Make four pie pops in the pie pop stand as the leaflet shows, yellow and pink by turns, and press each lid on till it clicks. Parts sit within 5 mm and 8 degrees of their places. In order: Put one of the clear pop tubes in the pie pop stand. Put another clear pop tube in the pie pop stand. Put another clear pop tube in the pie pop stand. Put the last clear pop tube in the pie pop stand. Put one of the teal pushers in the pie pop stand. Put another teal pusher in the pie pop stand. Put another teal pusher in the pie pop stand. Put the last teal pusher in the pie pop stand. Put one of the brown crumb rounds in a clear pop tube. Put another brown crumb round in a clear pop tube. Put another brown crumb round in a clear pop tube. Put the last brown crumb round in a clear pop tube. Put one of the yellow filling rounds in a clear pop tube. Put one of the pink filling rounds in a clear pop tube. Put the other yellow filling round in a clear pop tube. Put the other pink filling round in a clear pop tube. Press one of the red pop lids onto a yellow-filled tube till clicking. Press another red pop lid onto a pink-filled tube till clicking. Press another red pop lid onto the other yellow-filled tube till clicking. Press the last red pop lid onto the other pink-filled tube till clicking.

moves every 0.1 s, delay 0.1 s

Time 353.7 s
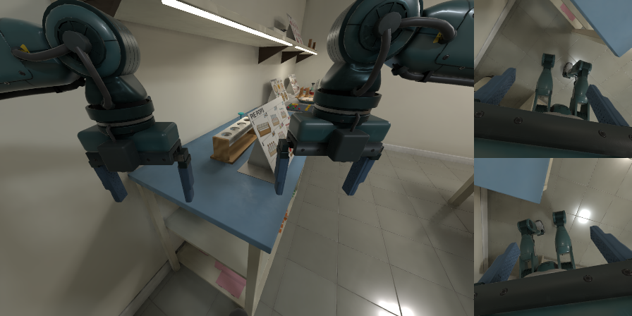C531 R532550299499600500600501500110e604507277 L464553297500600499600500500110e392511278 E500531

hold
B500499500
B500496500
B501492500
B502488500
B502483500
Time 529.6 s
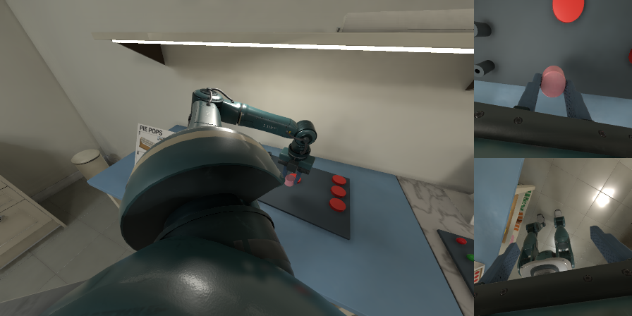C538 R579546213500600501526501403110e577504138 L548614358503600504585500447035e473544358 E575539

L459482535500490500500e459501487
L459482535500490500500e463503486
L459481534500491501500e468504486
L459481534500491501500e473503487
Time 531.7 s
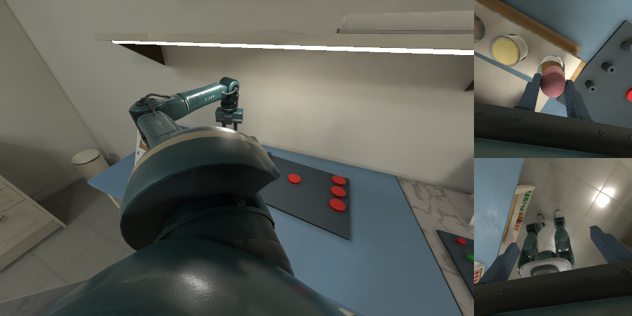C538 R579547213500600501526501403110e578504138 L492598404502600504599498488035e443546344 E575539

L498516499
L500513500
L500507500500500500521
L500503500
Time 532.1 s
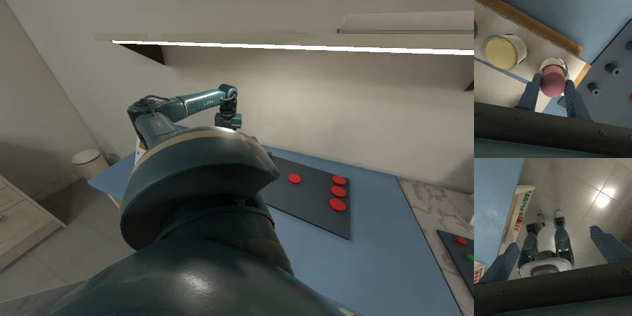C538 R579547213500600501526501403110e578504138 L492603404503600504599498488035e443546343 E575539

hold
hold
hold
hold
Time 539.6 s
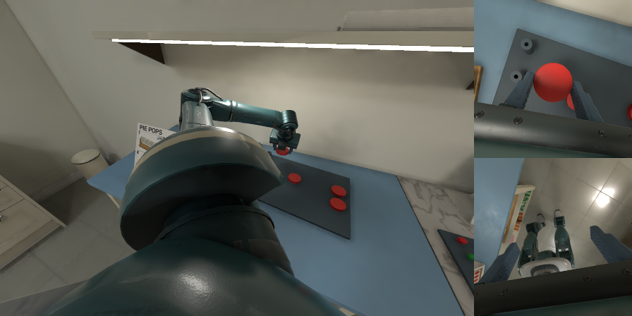C538 R579546213500600501526501403110e577504138 L548607396518588544593499464057e464543355 E575539

Re501500500 L447483514500490500500e462503483
L447483514500490501500e464505482
L448484514500490501500e467505481
L447485514501489501500
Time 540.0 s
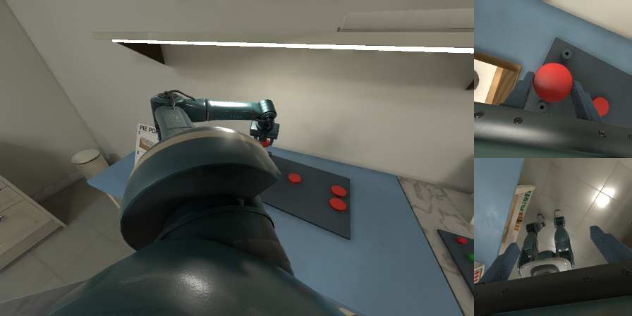C538 R579546213500600501526501403110e578504138 L526601402511588546597499477057e448545348 E575539

L446488514501489500500
L445492514500489500500
L445495515500490500500e478501481
L445496515500490501500e479502481
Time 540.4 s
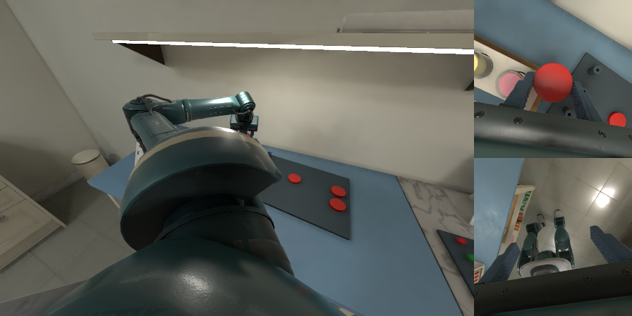C538 R579546213500600501526501403110e578505138 L504597408504588547600499493057e437545339 E575539

L445497515500490501500e482502482
L445496514500489500500e484501483
L445496514500489500500e486500484
L445497514500489501500e489501487
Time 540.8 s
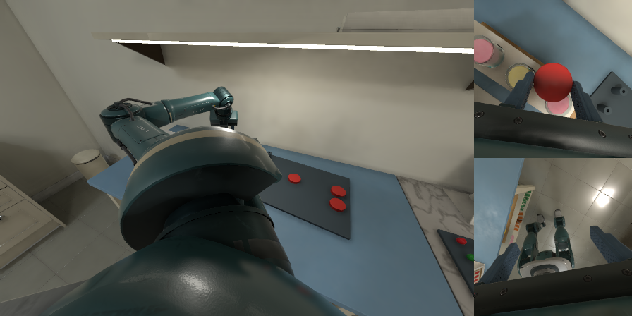C538 R579546213500600501526501403110e578504138 L481596415497588547600499508057e430546332 E575539

L446496514500490501500e491499489
L445496514500490500500e493501491
L444496514501489500500e494500492
L446497514501489500500e497500496
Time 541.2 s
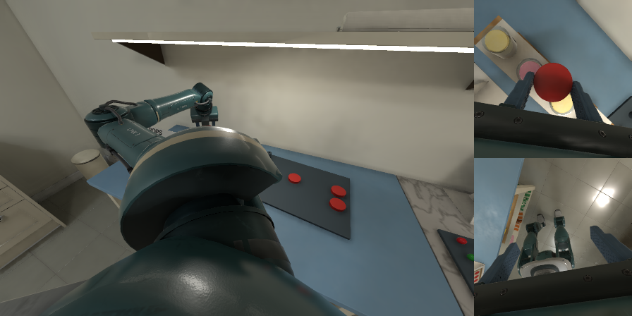C538 R579546213500600501526501403110e578504138 L458594421490588546598499522057e427546328 E575539

L448497514500490501500e500499500
L453497512500491501500e501499501
L465498509500494501500e502499503
L478498506501496500500e501501501
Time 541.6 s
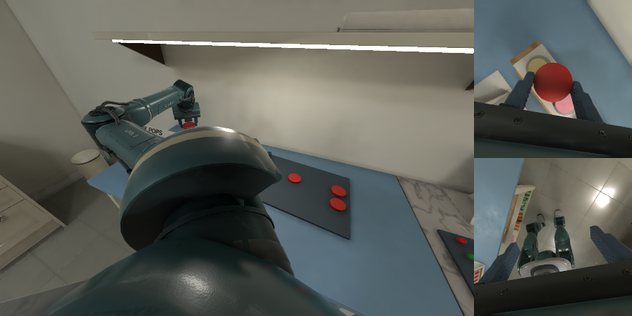C538 R579546213500600501526501403110e578504138 L437593426483588545594500535057e428545329 E575539

L490498503
L497499501500499500500
hold
hold
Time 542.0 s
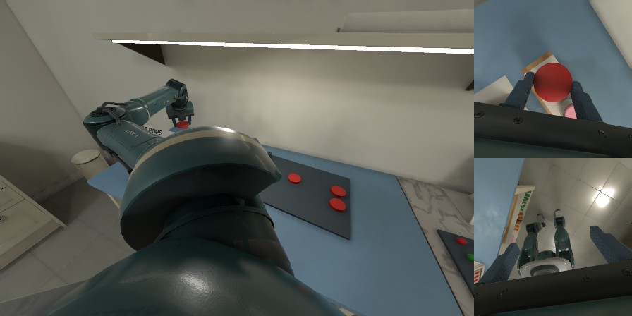C538 R579546213500600501526501403110e578504138 L433593427482588544593499538057e428546329 E575539

L501506501
L501513501
L500519502
L500522502
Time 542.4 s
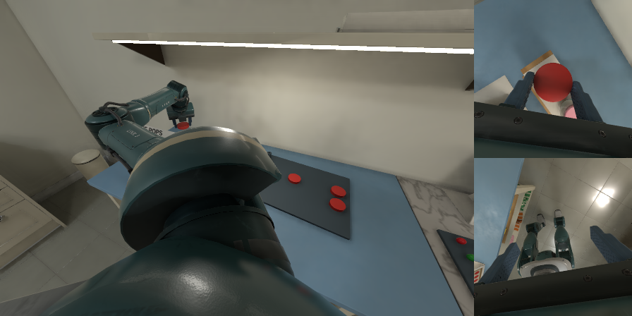C538 R579546213500600501526501403110e578504138 L433596428482588544593500538057e428547329 E575539

L500521501
L500518500
L499511499
L500507500
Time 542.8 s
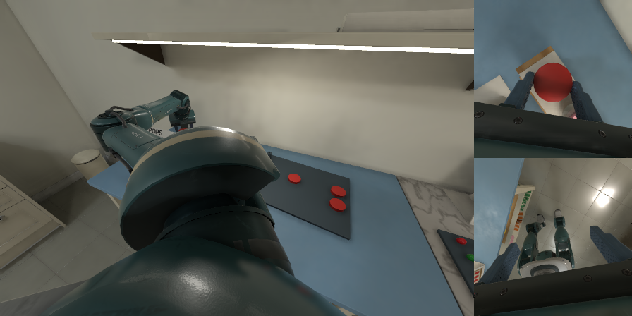C538 R579546213500600501526501403110e578504138 L433604428482588544593500538057e429549330 E575539

hold
hold
hold
L500507500e501505501
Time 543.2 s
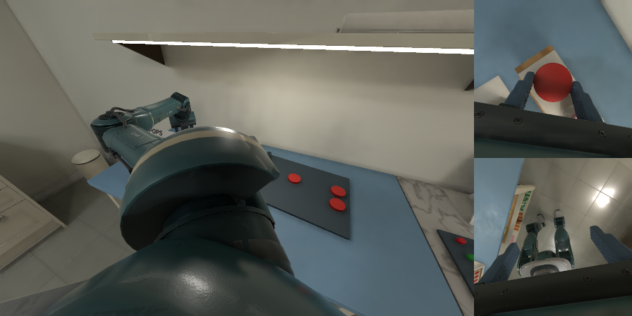C538 R579546213500600501526501403110e578505139 L433604429482587545593499538057e429549330 E575539

L500510500e501507500
L500513500
L499515500
hold
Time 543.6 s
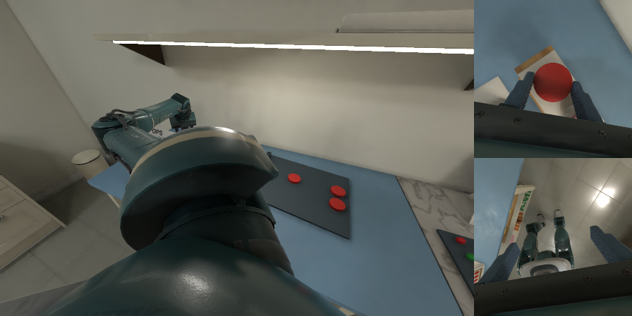C538 R579546213500600501526501403110e577505139 L433605429482587546592499538058e429550330 E575539

hold
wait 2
L500506500
L500502500497500500513
L500501500
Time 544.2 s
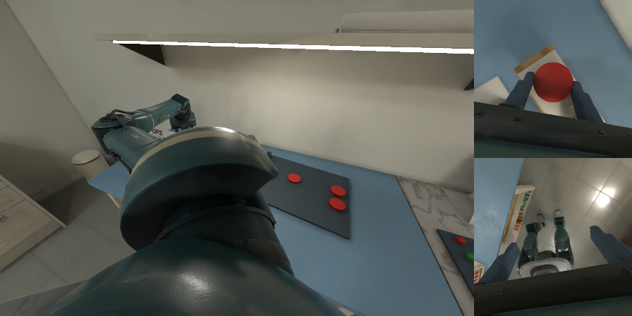C538 R579546213500600501526501403110e578504139 L433605429482587546592499538057e429550330 E575539

hold
hold
L500498499
L500493500
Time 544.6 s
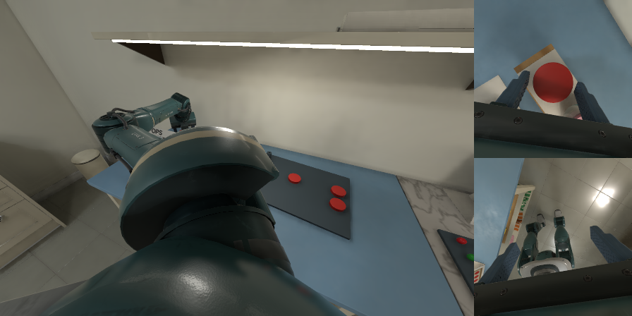C538 R579546213500600501526501403110e578504138 L433605428482588544592500538070e429549330 E575539

L502486499
L511478496
L523475491500501500500e496492495
L538483487500504499500e497496497
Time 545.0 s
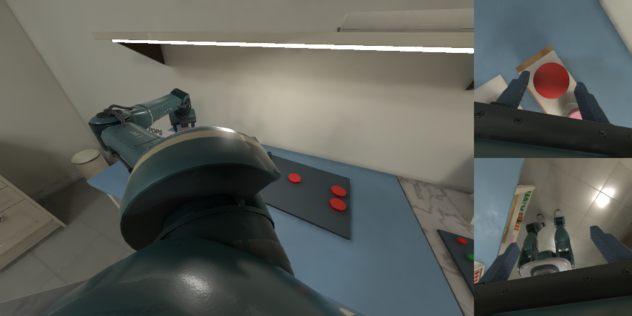C538 R579546213500600501526501403110e578504138 L436599427482588544593500538070e428546329 E575539

L548493483498507499500e498499497
L553500481497509499500
L553502481497510499500
L553503481497510499500e504500505
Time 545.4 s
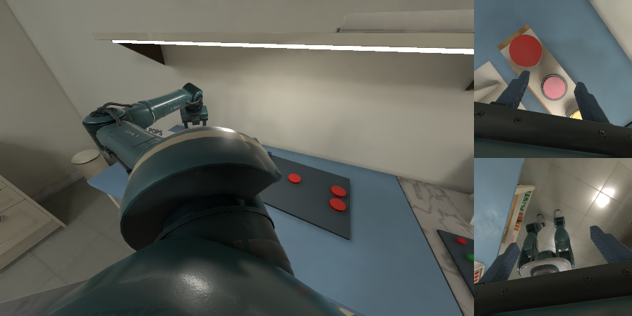C538 R579546213500600501526501403110e578504138 L456596419487589543596500528070e428545329 E575539

L553503480497510499500e507501509
L553503481497510499500e508500510
L553503481497510499500e511499513
L554502481497510499500e513498515
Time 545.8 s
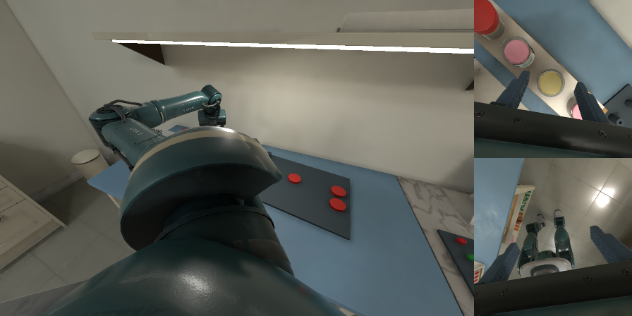C538 R579546213500600501526501403110e578504138 L481596410495591541599500512070e431545333 E575539

L553503480497509500500e515500516
L553503480497509500500e518502518
L553503480497510499500
L553505480496510499500
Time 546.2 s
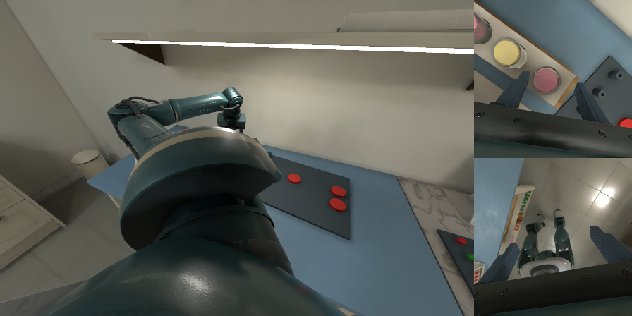C538 R579546213500600501526501403110e578504138 L500597403500592538600500500070e438545340 E575539

L553507481496510500500
L553510481497510500500
L552513480497509500500e533501520
L551515480497509500500
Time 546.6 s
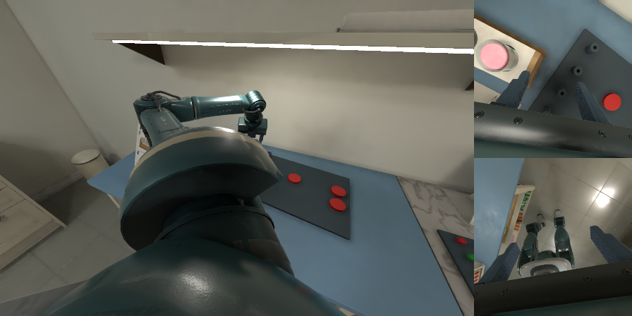C538 R579546213500600501526501403110e578504138 L522600394505594534599500486070e451544349 E575539

L551516481497509500500
L550518481497510500500
L550518481498510501500
L550517481498509501500
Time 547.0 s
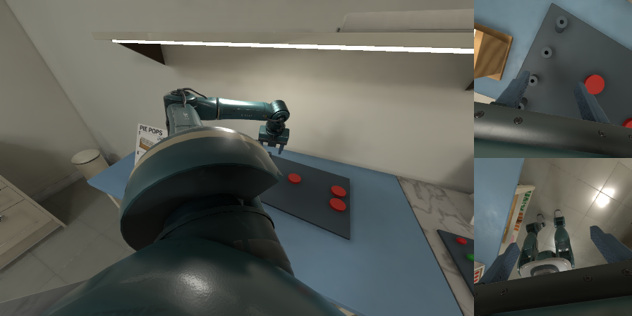C538 R579546213500600501526501403110e578504138 L543607386508595529596500473070e467544356 E575539

L550517481497509500500
L551517481497510500500
L550517481497510501500
L550517481497509501500
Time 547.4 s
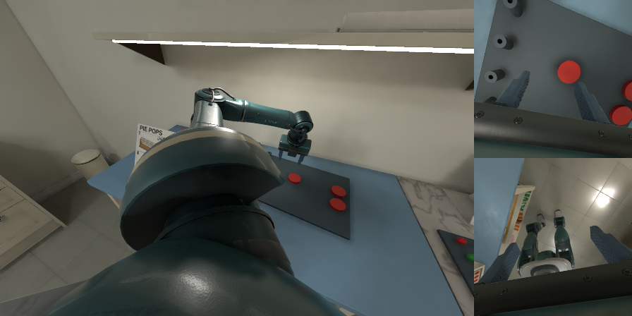C538 R579546213500600501526501403110e578504138 L564614378510596524592500460070e487545359 E575539

L550517481498509501500e551502498
L550517480498509501500
L551516481498509501500
L550517481498509501500
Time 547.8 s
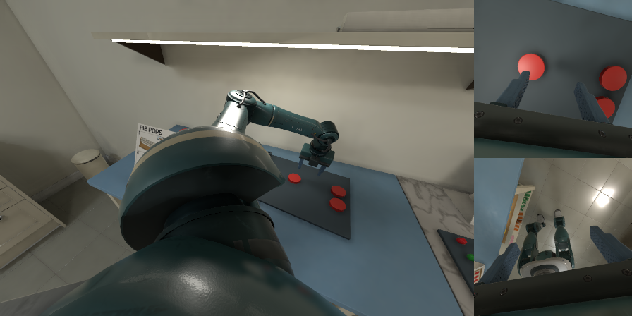C538 R579546213500600501526501403110e578504138 L585621370511597519586501449070e509546357 E575539

L549517481498510501500
L547516481498509501500
L542515483498508501500
L531512488499506501500
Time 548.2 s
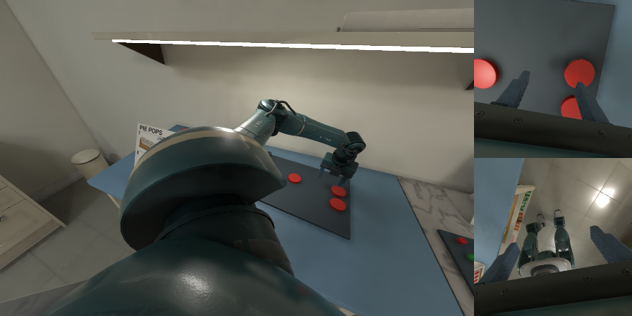C538 R579546213500600501526501403110e578504138 L605628362511598515578500438070e529552348 E575539

L520507493499504500500
L509503497
L503500499
hold
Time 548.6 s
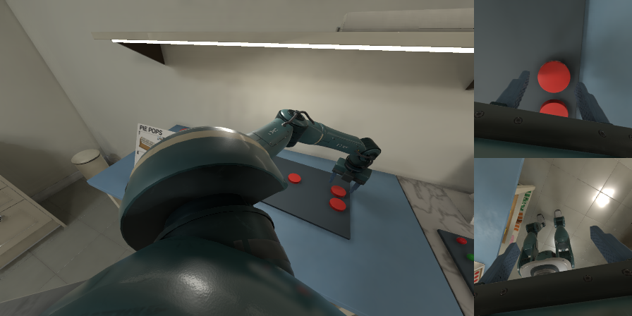C538 R579546213500600501526501403110e578504138 L612630359512598513575500434070e534554345 E575539

hold
L501506500
L502512499
L501518498
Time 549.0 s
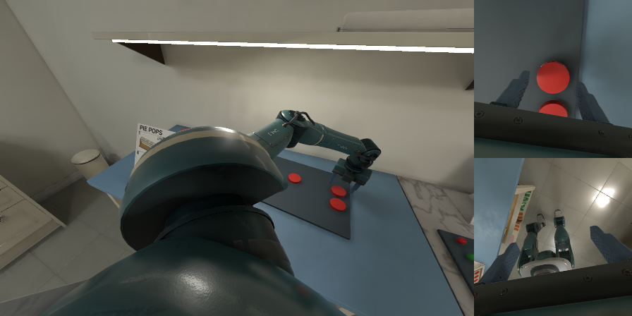C538 R579546213500600501526501403110e578504138 L613632359512598513575500434070e535555344 E575539

L500520499
L500515500
L499508500
hold
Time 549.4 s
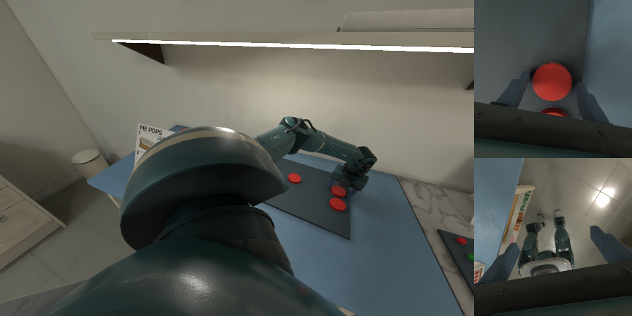C538 R579546213500600501526501403110e578504138 L613638359512598513575500434070e536558342 E575539

hold
hold
L500500500500500501478
hold
L501500500500500500500
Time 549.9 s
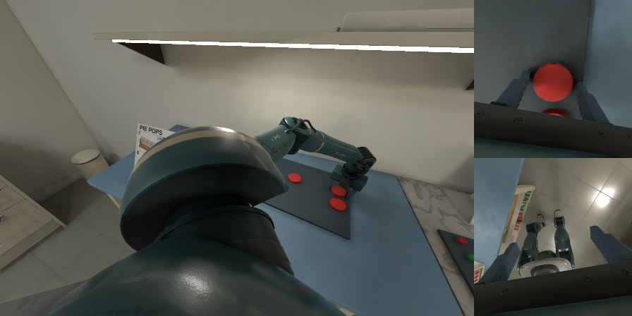C538 R579546213500600501526501403110e578504138 L613638359511599513575500434060e536558342 E575539

hold
L500500500
hold
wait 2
L499493501
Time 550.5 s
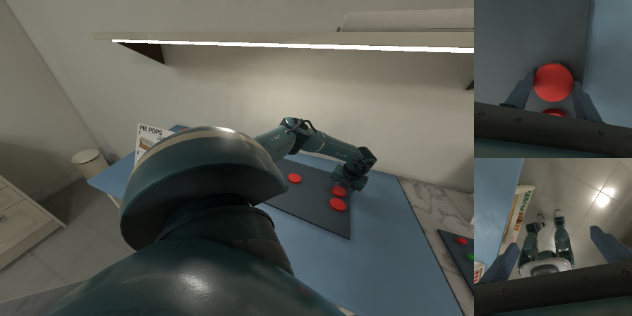C538 R579546213500600501526501403110e578504138 L613638359511598513575500434057e536558342 E575539

L496486502
L484479507500499500500
L470476511500498500500
L459476516500495500500
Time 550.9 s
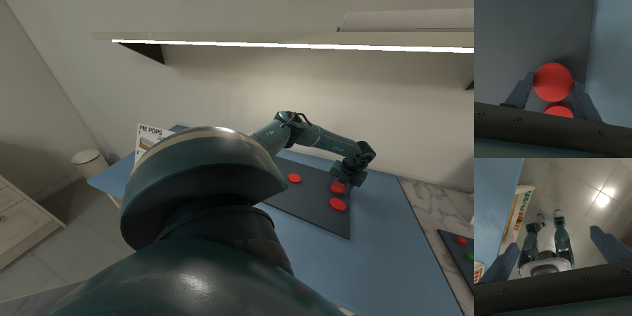C538 R579546213500600501526501403110e578504138 L604630362512598514577500436057e528553348 E575539

L453480518500492500500
L450482520500491500500
L449483520500491500500
L449483520499490501500
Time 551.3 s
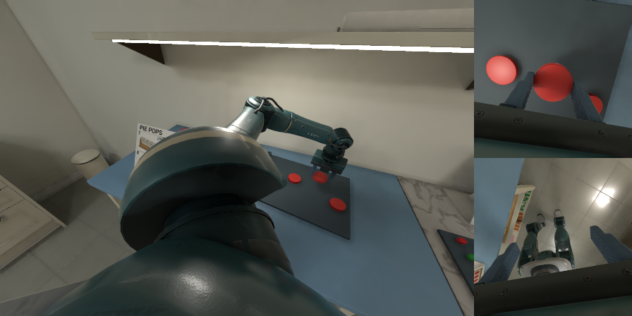C538 R579546213500600501526501403110e578504138 L586623369510598515583500445057e508548357 E575539

L450483519499490501500
L450483519500490500500
L450483519500491500500
L450483520500490500500
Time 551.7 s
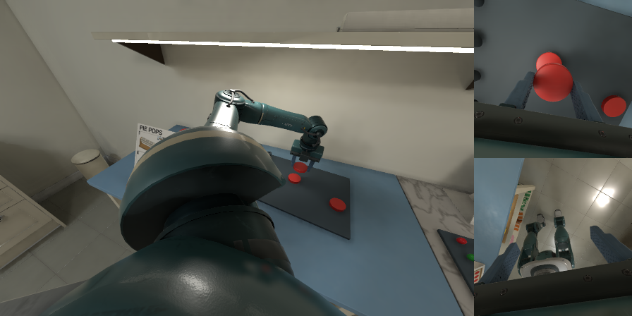C538 R579546213500600501526501403110e578504138 L563615378508598516591500458057e488545360 E575539

L450483520500490501500
L449484520500490501500
L449483519500491501500
L449483519500491500500
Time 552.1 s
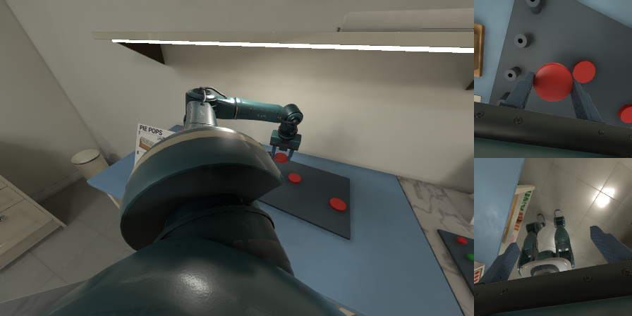C538 R579546213500600501526501403110e578504138 L544609386505598517595500470057e469543357 E575539

Re500499500 L450483519500490500500e462502487
L449484520500490501500
L450484520500490501500
L449484520500491501500
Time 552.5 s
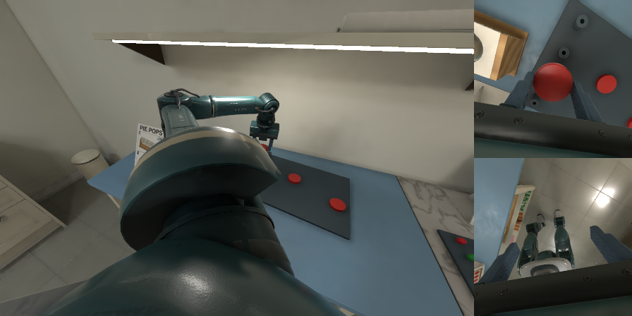C538 R579546213500600501526501403110e578504138 L523603394503598517599500483057e454544351 E575539

L449485519500491500500
L448490519500490500500e474503483
L447494520500490501500e479505485
L447495520500490501500e481502486
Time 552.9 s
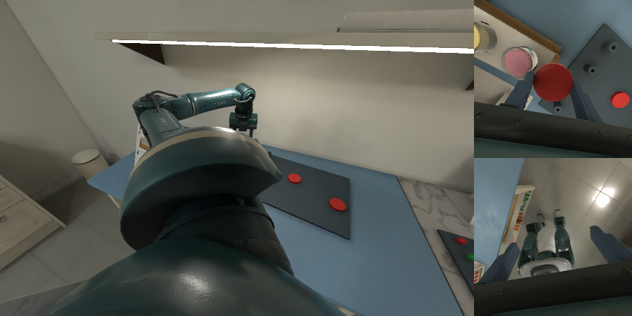C538 R579546213500600501526501403110e578505138 L499598403500599517600500498057e443545344 E575539

L447495520500490501500e484500487
L448495519501490501500e486502488
L448495520501490500500
L447496520500490500500
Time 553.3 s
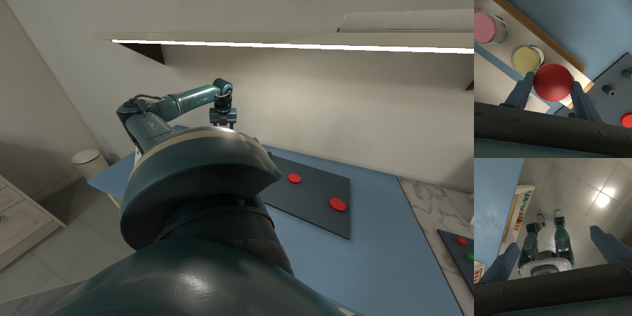C538 R579546213500600501526501403110e578504138 L480597411498598517599500511057e437545339 E575539

L448496520500490500500
L451496518500490501500e498499498
L455496517500491501500e501502500
L467497512500494501500
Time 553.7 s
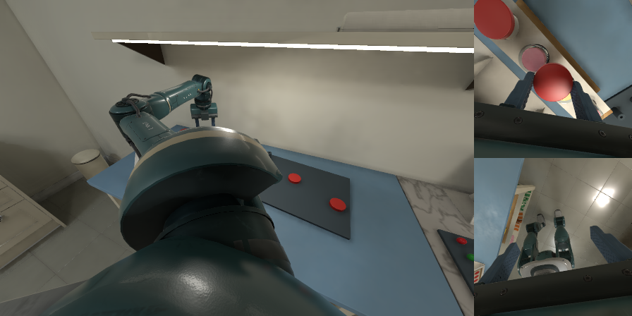C538 R579546213500600501526501403110e578504138 L459595419496599516597500525057e437544339 E575539

L479498508501496500500
L490499504
hold
hold
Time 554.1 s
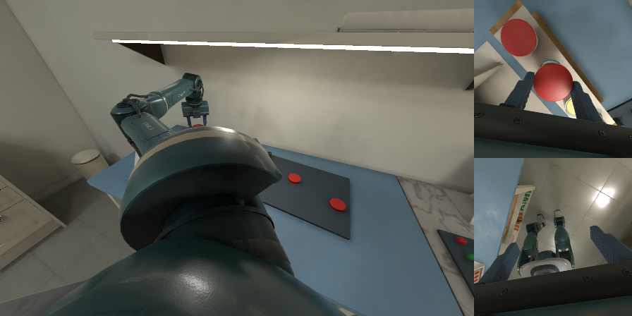C538 R579546213500600501526501403110e578504138 L454594421495598517596500528057e437545339 E575539

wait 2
L500505499499500500500
L499511498499500499500
L498517499
L498520499500500499500
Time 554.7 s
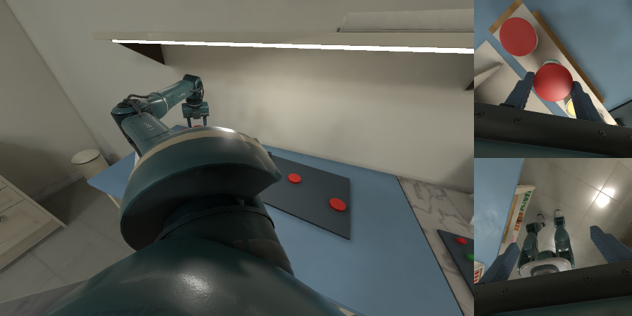C538 R579546213500600501526501403110e578504138 L453597420496599516596500528057e436546338 E575539

L499519499500500499500
L500515499
L500509500
L500505500
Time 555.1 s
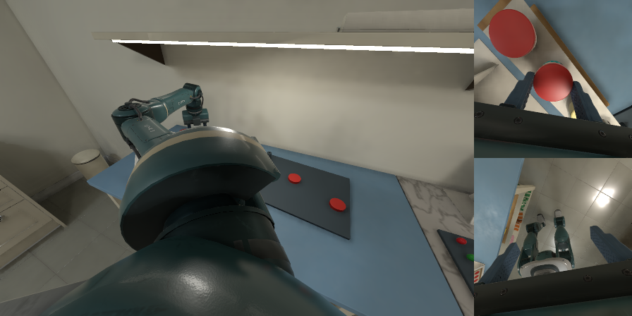C538 R579546213500600501526501403110e578504138 L453604420497599516596499528057e436547338 E575539

hold
hold
L500507500
L500509500
L499512500
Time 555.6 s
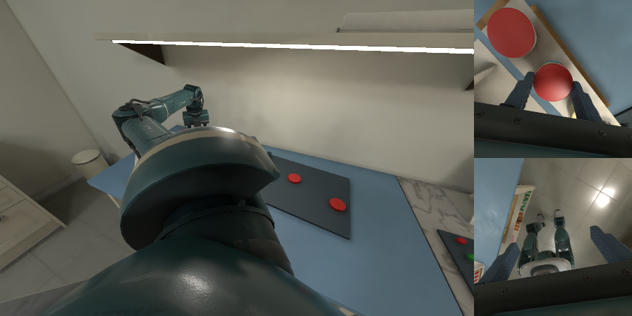C538 R579546213500600501526501403110e578504139 L453605421496598517596499528057e436547339 E575539

L499514500
hold
hold
hold
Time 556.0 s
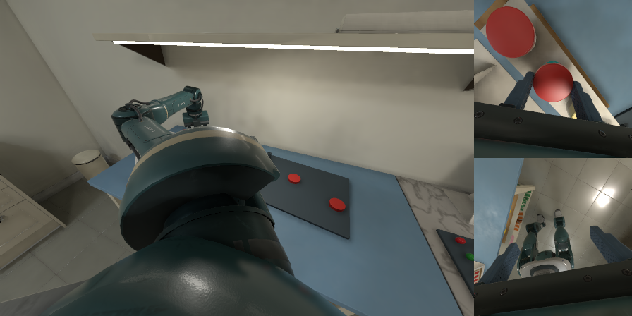C538 R579546213500600501526501403110e577505139 L453606421497598518596498529057e436548339 E575539

hold
L500506500
L500502500498501501513e502502503
L500501500
L500500501499500500500
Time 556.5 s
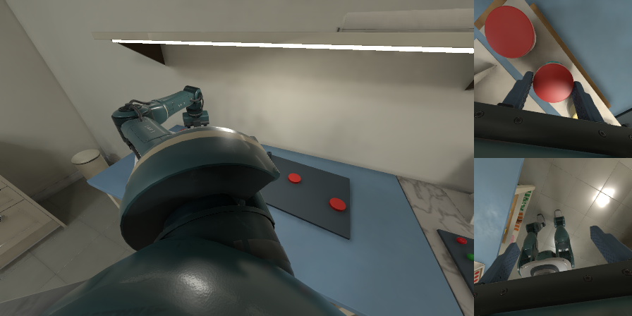C538 R579546213500600501526501403110e578504138 L453606420496599516596499528069e436548338 E575539

L500498500
L500498500
L500493500
L501487500
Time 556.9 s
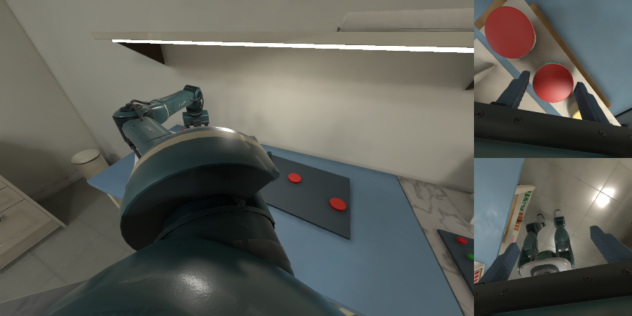C538 R579546213500600501526501403110e578504138 L453604420497599516596499528070e436547338 E575539

L509478497
L520473493500501500500
L534480488499504500500e500498499
L545492485499508500500
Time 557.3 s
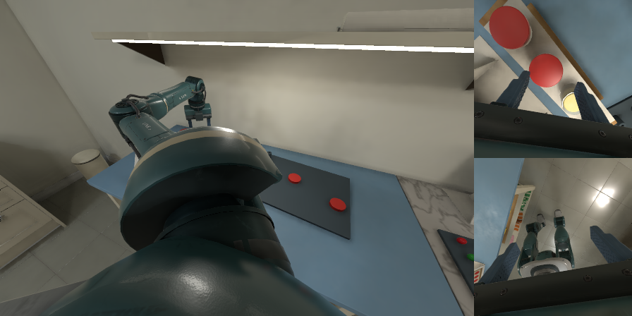C538 R579546213500600501526501403110e578504138 L461595417497599516597499526070e436545338 E575539

L551500484498510500500
L552503482498511500500
L552503482498512499500e509501508
L552503482498512499500e512502510
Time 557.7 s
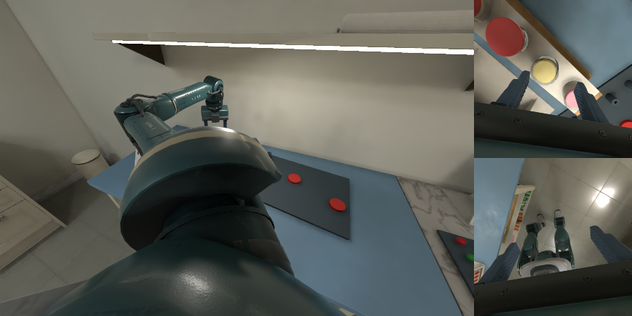C538 R579546213500600501526501403110e578504138 L482596410499599514599499511070e439545340 E575539

L553503482498512500500e516502513
L552503482498511500500
L552505482497511500500
L551507482497511500500
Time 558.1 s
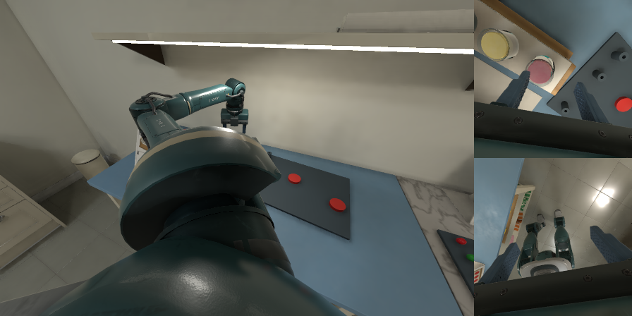C538 R579546213500600501526501403110e578504138 L503597402501599511600500494070e446545346 E575539

L550512483498511500500
L549517483498512500500
L547521484499511500500
L546525484499510500500
